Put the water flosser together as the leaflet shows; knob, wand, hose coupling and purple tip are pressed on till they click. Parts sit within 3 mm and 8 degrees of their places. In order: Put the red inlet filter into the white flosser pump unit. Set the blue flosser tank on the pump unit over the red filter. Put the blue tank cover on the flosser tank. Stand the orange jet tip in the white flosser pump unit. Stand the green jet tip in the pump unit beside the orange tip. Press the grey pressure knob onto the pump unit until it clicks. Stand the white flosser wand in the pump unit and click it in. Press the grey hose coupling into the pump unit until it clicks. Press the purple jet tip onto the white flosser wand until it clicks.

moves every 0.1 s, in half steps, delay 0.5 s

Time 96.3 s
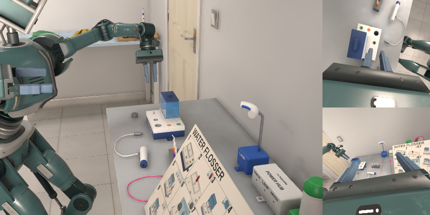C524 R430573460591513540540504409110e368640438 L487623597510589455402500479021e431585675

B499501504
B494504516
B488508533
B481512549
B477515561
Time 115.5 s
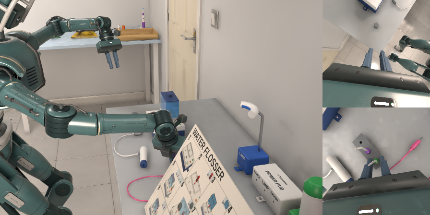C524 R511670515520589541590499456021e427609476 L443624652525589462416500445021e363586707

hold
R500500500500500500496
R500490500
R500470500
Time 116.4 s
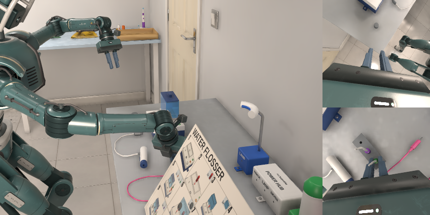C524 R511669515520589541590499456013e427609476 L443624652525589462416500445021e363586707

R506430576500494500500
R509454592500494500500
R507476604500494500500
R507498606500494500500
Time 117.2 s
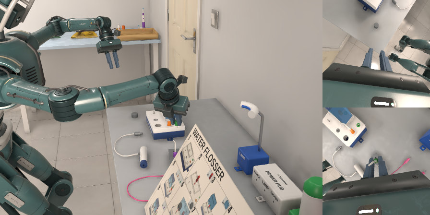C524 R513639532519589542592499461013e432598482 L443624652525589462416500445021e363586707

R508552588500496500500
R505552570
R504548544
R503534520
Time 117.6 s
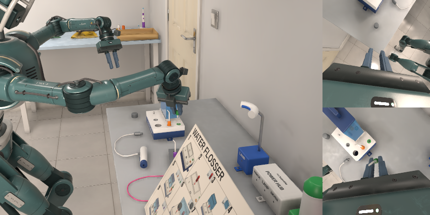C524 R514641554517589543594499465013e439598496 L443624652525589462416500445021e363586707

hold
hold
hold
hold
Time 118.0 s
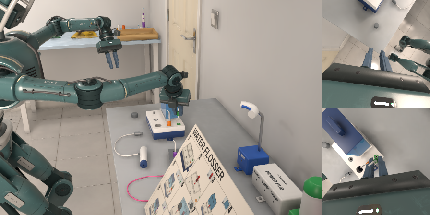C524 R516652573515589543595499468013e442603511 L443624652525589462416500445021e363586707

R500500500
R500504498502498500500
R500508496
R500512496
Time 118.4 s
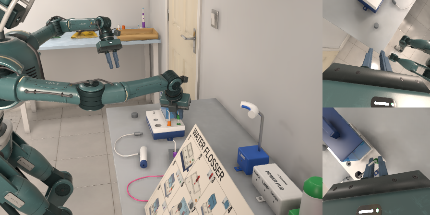C524 R516656576516589543595499468013e443605514 L443624652525589462416500445021e363586707

R500512498502500502500
R500512498
R500512500
R500512500
R500512500
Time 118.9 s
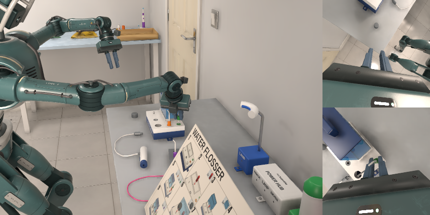C524 R516657575515588544595499469013e442605513 L443624652525589462416500445021e363586707

R500512500
R500512500
R500512500
R500512500
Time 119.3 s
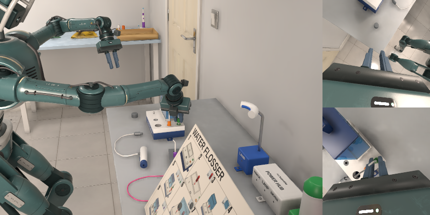C524 R516660575515588545595500469013e442607514 L443624652525589462416500445021e363586707

R500514500
R500502500
hold
hold
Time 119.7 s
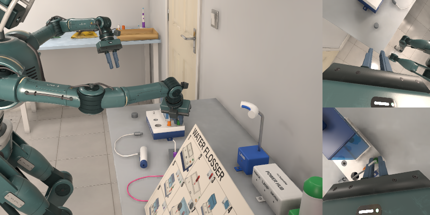C524 R516662575515588545595500469013e442608514 L443624652525589462416500445021e363586707

hold
hold
hold
R500502500500500500510
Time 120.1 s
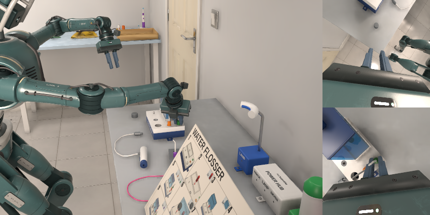C524 R516662575515588545595500469013e442608514 L443624652525589462416500445021e363586707

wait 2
R502500498
R502498498
R498484490
R493466482
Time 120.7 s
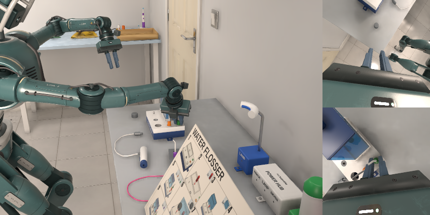C524 R516662575515588545595500469019e442608514 L443624652525589462416500445021e363586707

R491448474
R491440470500498500521
R489436471
R481436477500502500500
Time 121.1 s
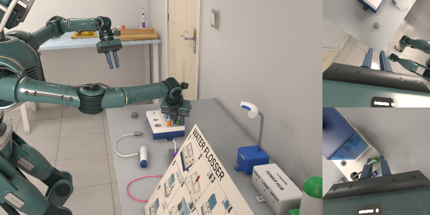C524 R516661574515588545595500469023e442608513 L443624652525589462416500445021e363586707

R460438500498506500500
R441446527498512500500
R428464552498516502500
R425480564500520502500
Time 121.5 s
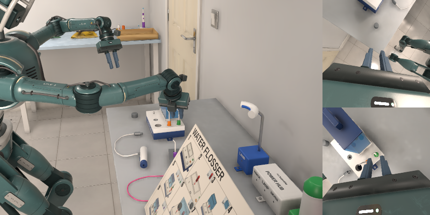C524 R514651569515588545595500470028e442604507 L443624652525589462416500445021e363586707

R423494572500522502500
R424506574500522502500
R426516574498522502500
R430524574498522502500
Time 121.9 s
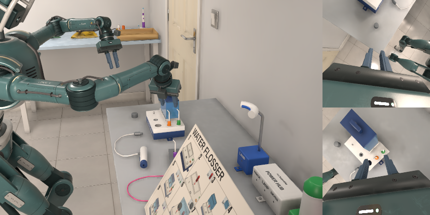C524 R505639571518588544593499463044e440598498 L443624652525589462416500445021e363586707

R432532574500522500500
R434540573500522502500
R437548571500522502500
R443556571500522502500
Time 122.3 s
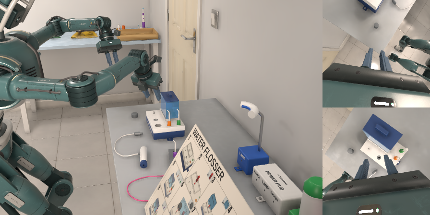C524 R489638586524588540586500450044e440595498 L443624652525589462416500445021e363586707

R451564565500520500500
R461566558500518500500
R478558541500512500500
R491546526500506502500
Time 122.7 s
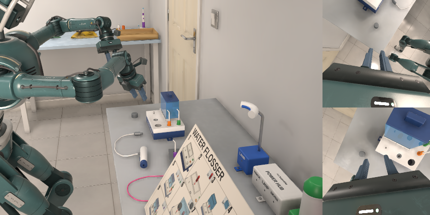C524 R474645602530589536577500436044e442595507 L443624652525589462416500445021e363586707

R499524512
hold
R500500500
hold
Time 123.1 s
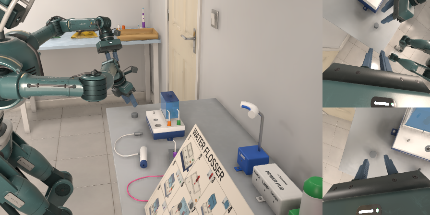C524 R465658615534589531568500427044e443601522 L443624652525589462416500445021e363586707

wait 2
R504516504
R510532509e499508514
R513542513500502498500e497514518
R515538513
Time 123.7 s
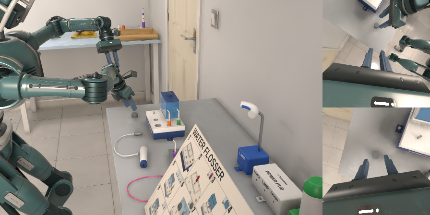C524 R464663618534589531567500426044e443604526 L443624652525589462416500445021e363586707

R508534510
R506526506
R504512504
hold
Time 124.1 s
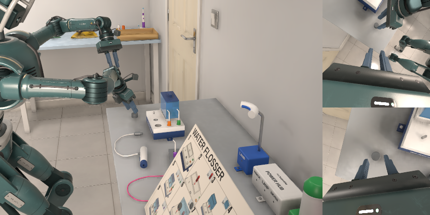C524 R466667619534589531567500426044e443605527 L443624652525589462416500445021e363586707

hold
R500500500500500500460
R500500500500500500460
R500500500500500500462
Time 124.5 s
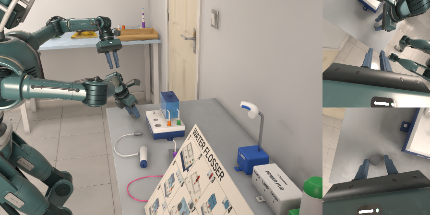C524 R467674621535589530566499425044e442609530 L443624652525589462416500445021e363586707

hold
R500496500
R500480500
R506458496
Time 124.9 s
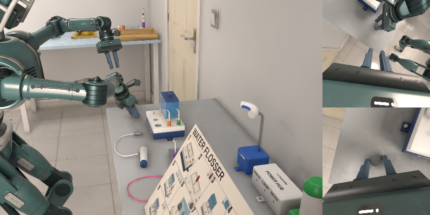C524 R468674621535589530566499425033e442609531 L443624652525589462416500445021e363586707

R519436483
R534428468
R554434453
R563448443
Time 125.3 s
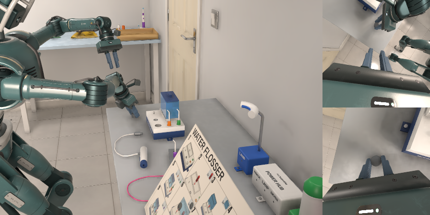C524 R468673621535589530566499425029e442609531 L443624652525589462416500445021e363586707

R569466438
R567484443
R552504457
R531518474
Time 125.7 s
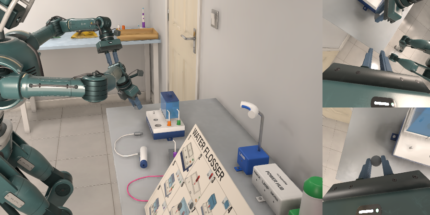C524 R473660616535589530566499425029e443603527 L443624652525589462416500445021e363586707

R511516489
R504506496
hold
hold
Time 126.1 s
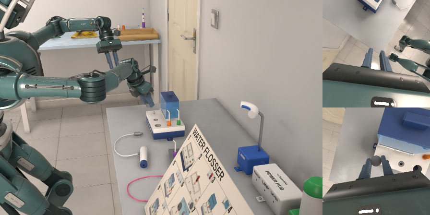C524 R487654604535589530566499425029e443600517 L443624652525589462416500445021e363586707

R500502500
R502504500
R506508502
R506510502502500498500
R502512500
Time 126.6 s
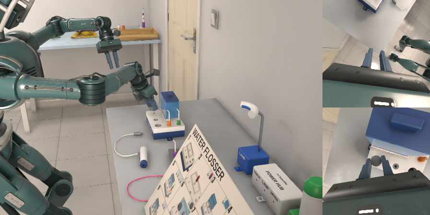C524 R490657602535589530566499425029e443601515 L443624652525589462416500445021e363586707

R500512500
R500510500
R500510500
R500510500
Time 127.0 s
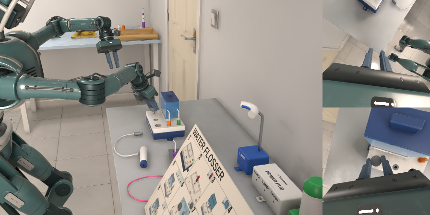C524 R490658602535589530566499425029e443602516 L443624652525589462416500445021e363586707

R502512500
R500512500
R500516500
R500520500
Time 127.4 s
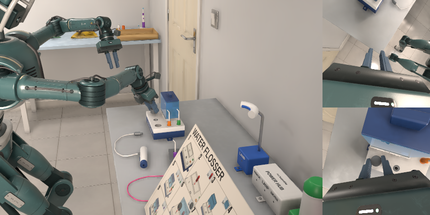C524 R490660602536588531566499425029e443603515 L443624652525589462416500445021e363586707

R500524498
R500530498
R500534498
R502538498
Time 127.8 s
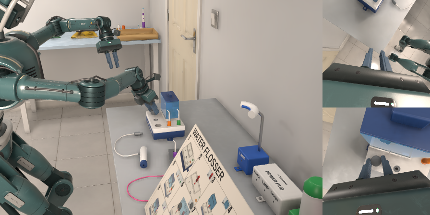C524 R491661602536588531566499425029e443604515 L443624652525589462416500445021e363586707

R502542498496500504500
R502548498
R502552498
R502558498
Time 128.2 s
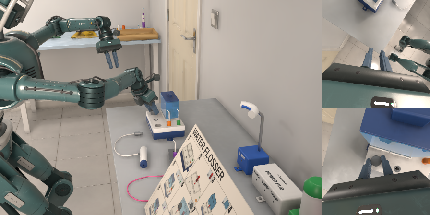C524 R490661602537587532566499425029e443605515 L443624652525589462416500445021e363586707

R502562498
R504504502500500502500 L506504502
R504502502500500502500
hold
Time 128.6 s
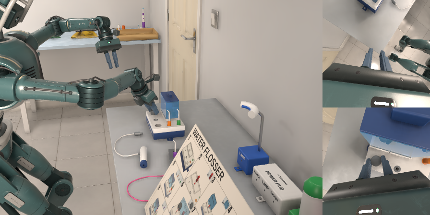C524 R490662602538587532566499425029e443605515 L443624652525589462416500445021e363586707

hold
hold
hold
R504500502
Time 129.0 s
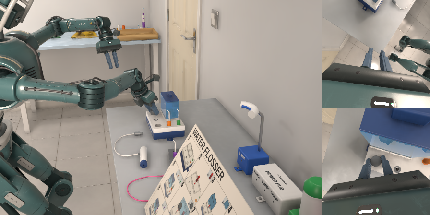C524 R491662602538587532567499425029e443605515 L443624652525589462416500445021e363586707

R504498502
hold
hold
R500500500500500500500
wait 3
R500500500500500500510
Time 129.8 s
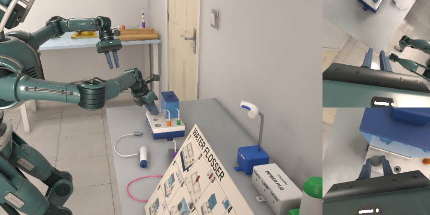C524 R491662602538587532566499425029e443605515 L443624652525589462416500445021e363586707

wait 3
R500494500
R500474498
R498456492
R493446482
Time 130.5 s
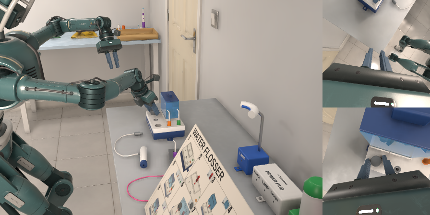C524 R491662602538587532566499425039e443605515 L443624652525589462416500445021e363586707

R492450464502494500500
R493462434506486496500
R495474408508478494500
R495486396510472492500
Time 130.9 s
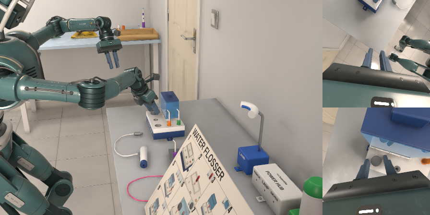C524 R491658602538587532566499425039e443603513 L443624652525589462416500445021e363586707

R495492394512468491500
R495500394512468491500
R495502396512468493500e439508407
R495506396512468493500
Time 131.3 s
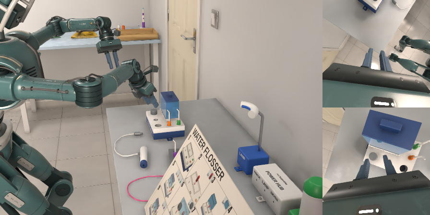C524 R489650594538586536570499428039e441600504 L443624652525589462416500445021e363586707

R495508396512468493500
R493512394512466493500
R493514396514466495500
R493516396514466495500
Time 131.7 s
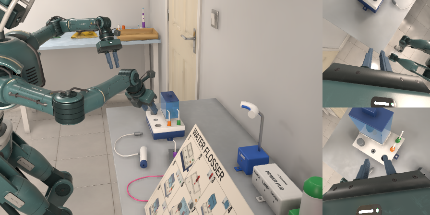C524 R488648569532580551585500447039e428603475 L443624652525589462416500445021e363586707

R493518398514468497500
R493522398514468497500
R493528400514468497500
R493536406512472497500
